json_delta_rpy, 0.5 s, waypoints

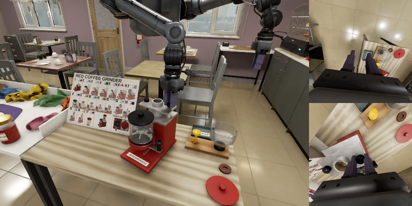R 561 -226 1002, 1 -2 -100, 97 26 0, 24. L 619 241 1129, 0 0 -100, 71 -71 0, 34. Base. Camera 1095 -590 1344, -78 42 -47, 47 88 1

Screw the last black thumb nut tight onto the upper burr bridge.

{"right": {"position": {"x": -0.7, "y": -0.3, "z": -9.4}, "grip": 0.20}, "left": {"position": {"x": 0.2, "y": 0.1, "z": 0.2}, "rotation": {"roll": 0.0, "pitch": -0.1, "yaw": 0.0}}, "base": {"forward": 0.0, "left": -0.1, "turn_left": 0.0}}
